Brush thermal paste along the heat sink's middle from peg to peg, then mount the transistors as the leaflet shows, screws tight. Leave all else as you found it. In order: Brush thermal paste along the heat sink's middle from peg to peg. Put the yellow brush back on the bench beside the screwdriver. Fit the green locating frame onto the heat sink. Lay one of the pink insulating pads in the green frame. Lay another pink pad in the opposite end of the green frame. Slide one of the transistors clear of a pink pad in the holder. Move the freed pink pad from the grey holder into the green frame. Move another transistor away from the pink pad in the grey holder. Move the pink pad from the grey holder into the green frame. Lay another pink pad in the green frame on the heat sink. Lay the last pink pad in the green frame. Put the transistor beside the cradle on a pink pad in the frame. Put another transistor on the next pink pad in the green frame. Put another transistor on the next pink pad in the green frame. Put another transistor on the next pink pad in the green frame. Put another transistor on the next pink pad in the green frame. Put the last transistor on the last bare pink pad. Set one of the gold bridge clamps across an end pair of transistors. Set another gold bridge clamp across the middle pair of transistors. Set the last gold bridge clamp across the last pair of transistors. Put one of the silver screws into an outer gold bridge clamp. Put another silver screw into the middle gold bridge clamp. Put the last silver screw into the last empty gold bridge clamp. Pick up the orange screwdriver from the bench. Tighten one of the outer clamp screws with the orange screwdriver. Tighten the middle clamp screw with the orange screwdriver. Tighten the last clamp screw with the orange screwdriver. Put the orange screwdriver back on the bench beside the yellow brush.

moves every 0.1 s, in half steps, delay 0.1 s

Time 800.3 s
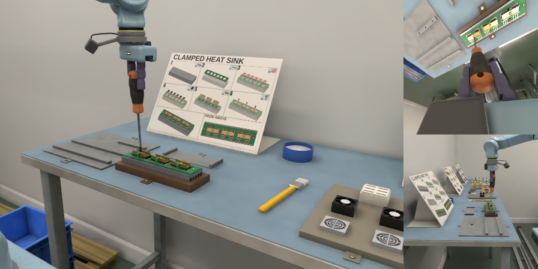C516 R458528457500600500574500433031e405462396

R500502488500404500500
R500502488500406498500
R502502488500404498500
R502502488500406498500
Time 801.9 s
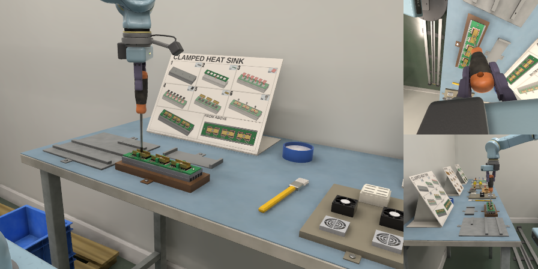C516 R462529452500600501519499598031e405462394

R486510502498596502500
R486508504500598502500
R488508506500596502500
R492508510498594504500
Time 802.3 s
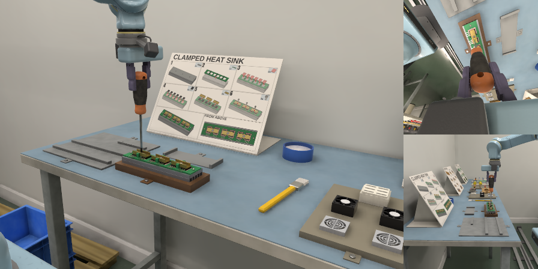C516 R459529453502600501579498562031e403462394

R494508510500596504500
R494508512500596502500
R496508512500596502500
R498508514500598502500
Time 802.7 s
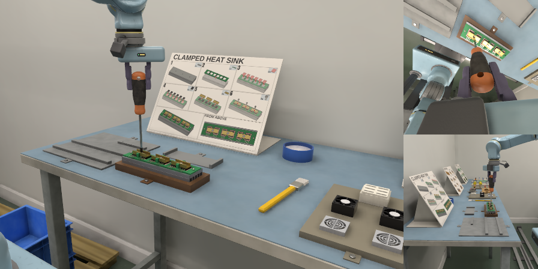C516 R458529455501600500600499496031e404462395

R500508514500598502500
R504508514500596502500
R506508510502598502500
R506508510502602500500
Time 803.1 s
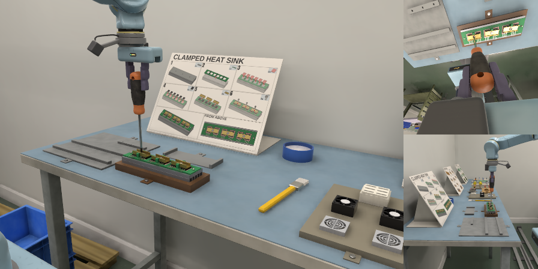C516 R458529458500600499572499431031e405463397

R508508510500602500500
R512508508500600502500
R514508506500600502500e514502506
R512508504500602500500
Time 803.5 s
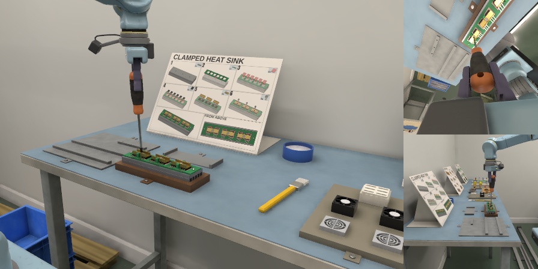C516 R460529459500600499505499400031e407463399

R514508502500604500500
R514510498500606500500
R514508496500604500500
R512510492500604500500
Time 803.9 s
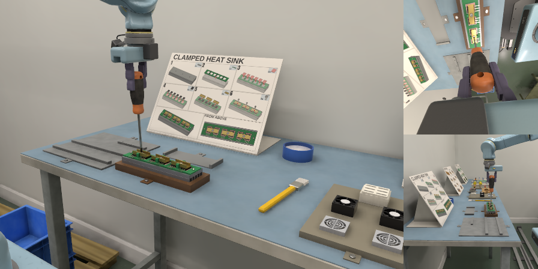C516 R463529459500600500434499425031e408463400

R510510490500604500500
R508510488500604500500
R508510486500606502500
R506510488498598502500
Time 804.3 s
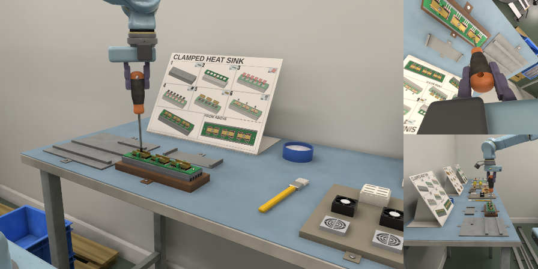C516 R465529457500600501400500494031e408463400

R500510492498560500500
R500510496498524500500
hold
hold
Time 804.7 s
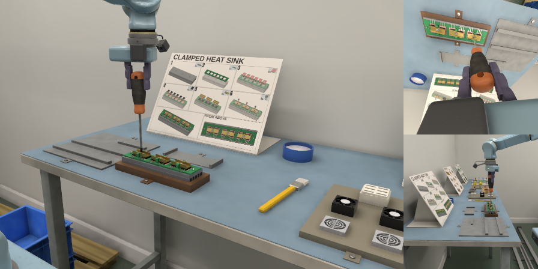C516 R465529456499600501402499521031e407463400

R498500502
R496492502498496498500
R496492508498460498500
R498496510500418500500
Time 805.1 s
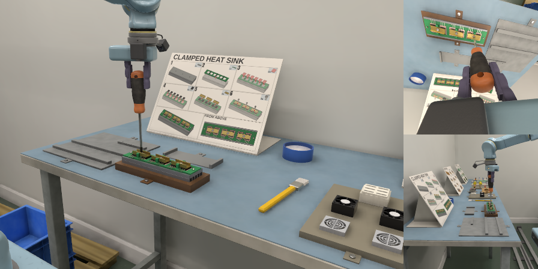C516 R464528457500600500400500508031e407463400

R496500510500400500500
R492500508500398500500
R490502510498398500500
R490502510498398500500
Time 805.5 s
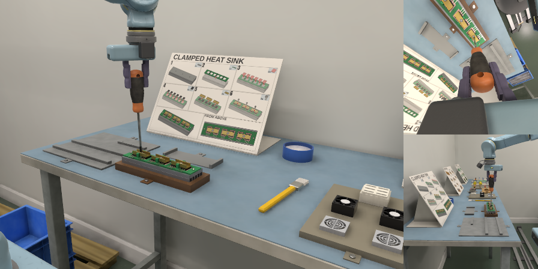C516 R463528459499600500422499437031e408463400

R486500504500396498500
R486500500500398498500
R488500498500398500500
R490500496500400500500
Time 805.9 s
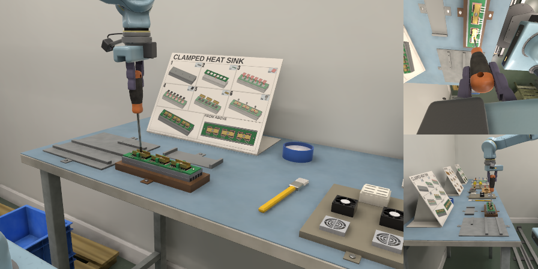C516 R460529459500600500490500401031e407463399

R490500492500402500500
R488500494498400498500
R490500492498400498500
R494500488500400500500
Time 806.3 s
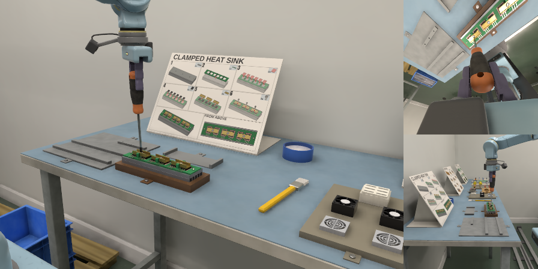C516 R458529458501600499560499420031e405462397

R498500486500404500500
R500500488500406500500
R498500492498404498500
R502500488500406498500
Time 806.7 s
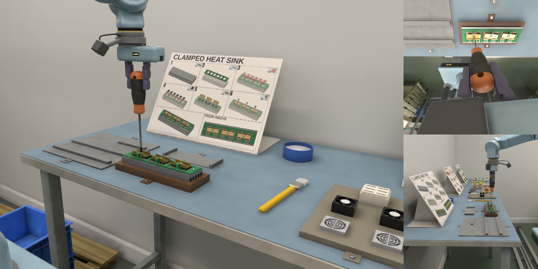C516 R458529455500600500598500480031e404462395

R502500488500406498500
R508500488500406500500
R506500494498406498500
R510500492500406498500
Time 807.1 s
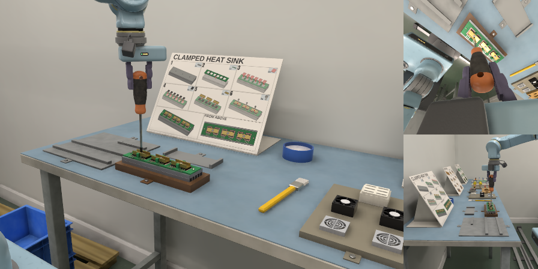C516 R459529453500600500587500549031e404462394

R510500492500404498500
R514498494500404500500
R510498500498406498500
R510500504498406498500
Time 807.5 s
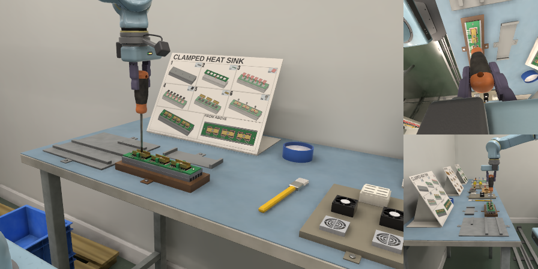C516 R461529452500600500532500595031e405462394

R510504502500428500500
R508510500500464502500
R498510500500512500500
R490510498500560500500
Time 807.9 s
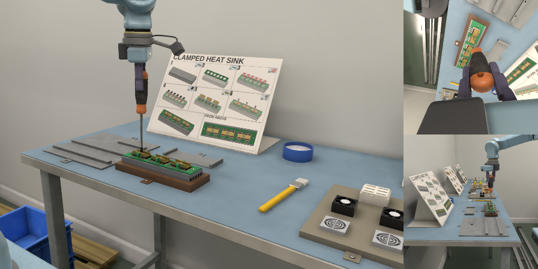C516 R462529452500600501506499600031e406462395

R486510498500586500500
R488508500500586502500
R490508506498580502500
R490508508498576502500
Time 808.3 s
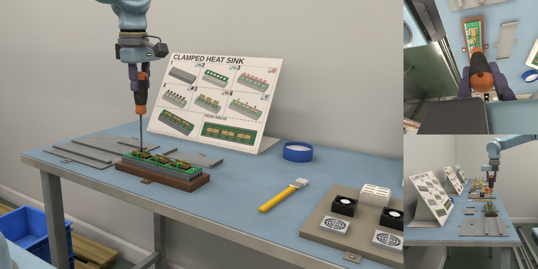C516 R460529452501600501562499579031e404462394

R492508506500576502500
R492508508500576502500
R494508508500576502500
R496508510500574502500
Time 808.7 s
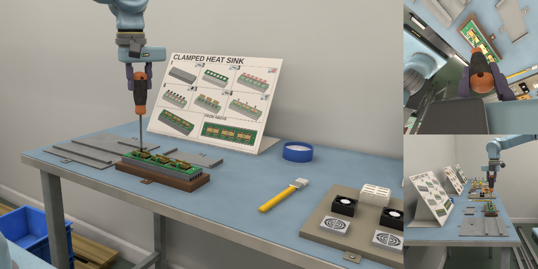C516 R458529454501600500594499534031e404462394

R496508508502576502500
R498508510500576502500
R496508512500576500500
R502508512500574502500
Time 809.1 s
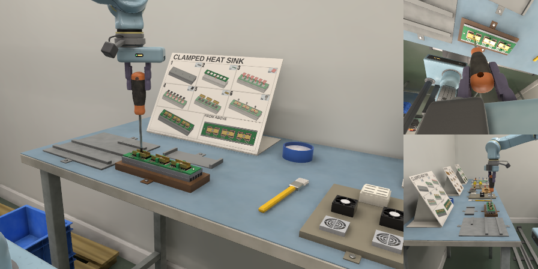C516 R458529456501600499598499479031e405462395

R504508508502576502500
R502508508502576500500
R504508510500576500500
R504508510500576500500
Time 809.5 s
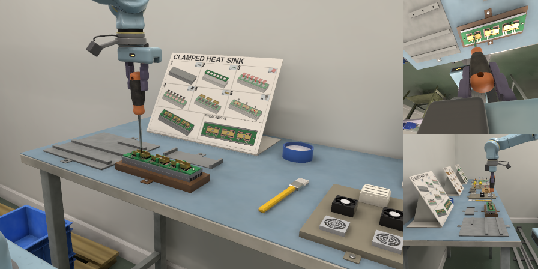C516 R458529458500600500572499430031e405463397

R506508510500576500500
R508508504502574500500
R512508504502576502500
R510508506500576500500
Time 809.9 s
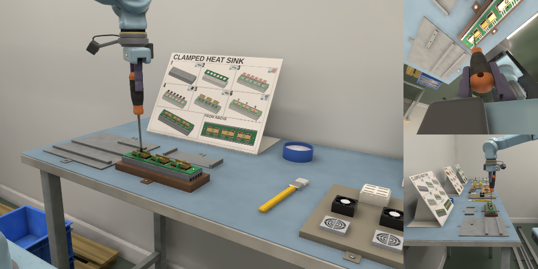C516 R460529459500600500523500403031e406463398

R510508506498574500500
R510508498502574500500
R512508498502576500500
R510508498500576500500
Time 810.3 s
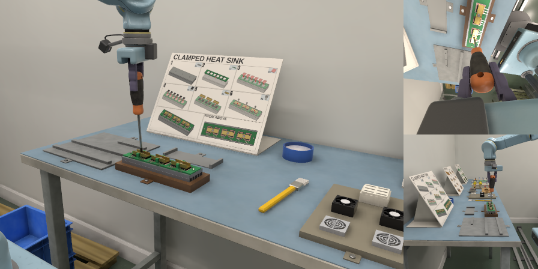C516 R462529459500600500469500405031e407463400

R510508500498576500500
R510508496500576500500
R510508494500576500500
R508508492500576500500
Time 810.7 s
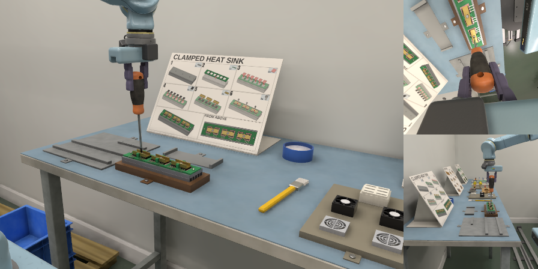C516 R463529459499600500424500436031e408463400

R508508494498576500500
R506508492498576500500
R506506492498574500500
R504506494498556500500
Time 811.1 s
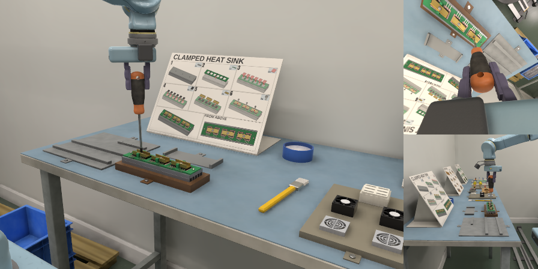C516 R465529457499600501401500485031e407463400

R502506496498538500500
R502506492500530500500
R502506496498528500500
R500506496498526500500
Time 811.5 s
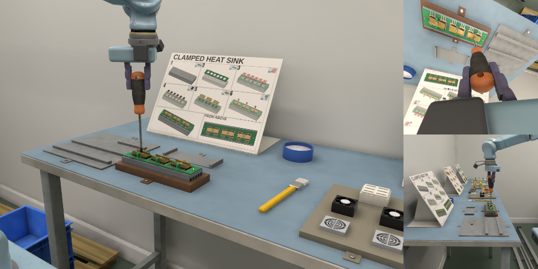C516 R465529456499600501400499508031e407463400

R498506496498526498500
hold
R500506498498508500500
hold
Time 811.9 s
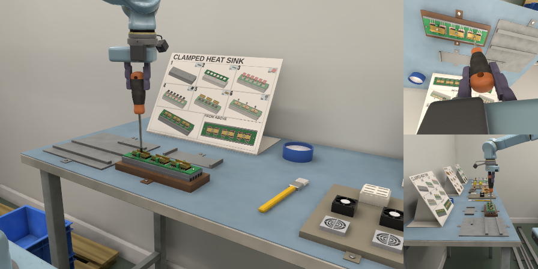C516 R465529456500600501402500519031e407463400

hold
R500504502498494500500
R500502504498488500500
R500496504498492500500
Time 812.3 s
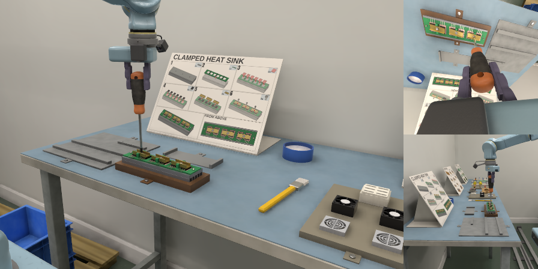C516 R465529456500600500401500514031e407463400

R500490502500490500500
R498492506500456500500
R496498508500418500500
R494502510500402500500
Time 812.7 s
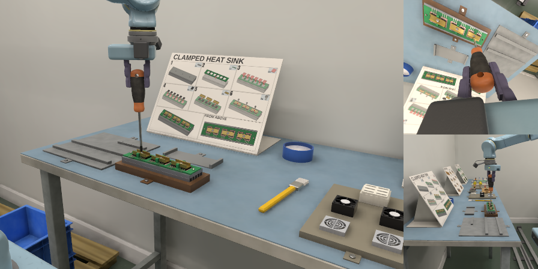C516 R464528458500600500402500481031e407463400

R490502510498398498500
R488500510498400498500
R490500504500398500500
R488500500500398500500
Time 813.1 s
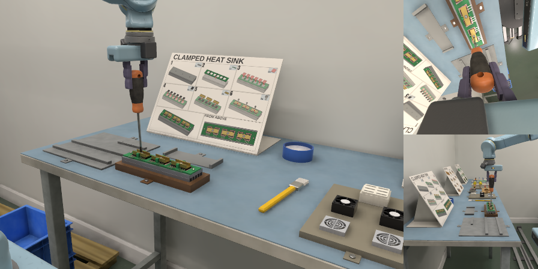C516 R462528459500600500443500418031e407463400

R488500500500398500500
R488500498500410498500
R492500498500448498500
hold
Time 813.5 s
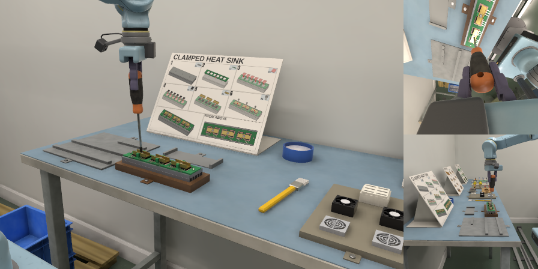C516 R460528459500600500500500400031e406463398

R500500504498498500500
hold
hold
R502506500
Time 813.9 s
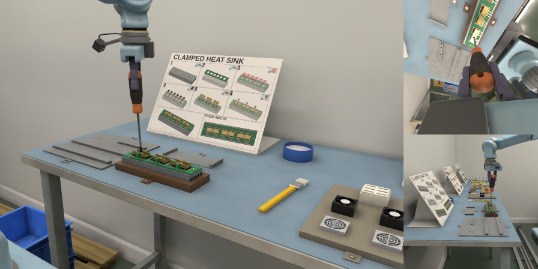C516 R460528459500600499501499400031e406463399

R504512502500504500500
R506510502500522500500
R510506500502542500500
R510506498502552500500
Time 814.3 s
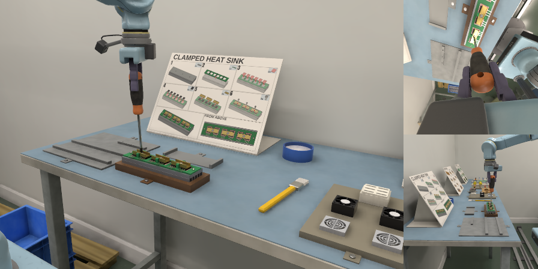C516 R461529460500600499485499401031e407463400

R512506500500554500500
R510506500500554500500
R508506498500556498500
R508506498500556498500
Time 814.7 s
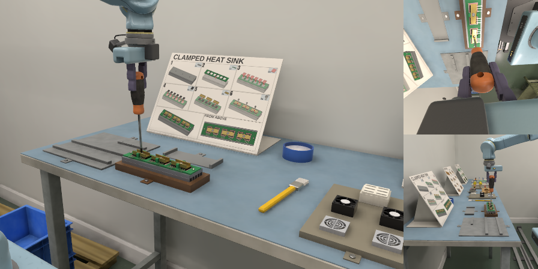C516 R463529459499600500448499414031e408463401

R510506496500556500500
R510506496500556500500
R506506494500554498500
R504506498498538498500
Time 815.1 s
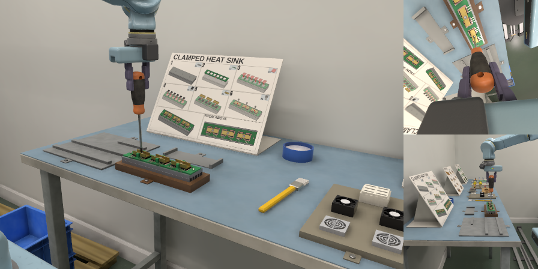C516 R464529459499600500420499441031e408464401

R502506496500522498500
R502506498500514498500
R502506498500512498500
R504506500498512500500
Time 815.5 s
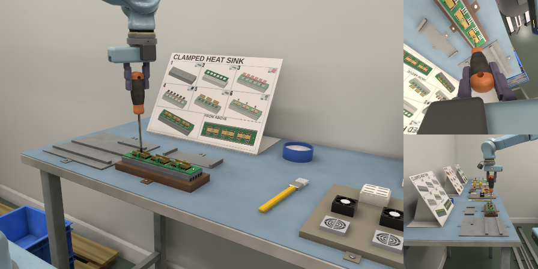C516 R464529458499600500414500449031e408463401

R504506500498512500500
hold
R500506498500506498500
hold
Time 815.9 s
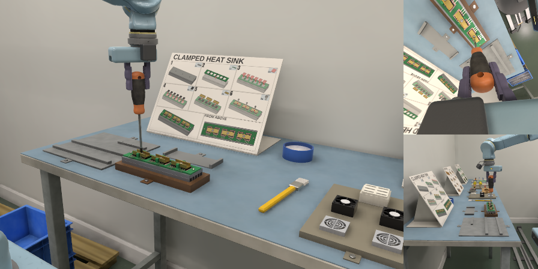C516 R464529458499600500412499453031e408463401

hold
R504506500498514500500
R504506498498526500500
R504506496500530500500
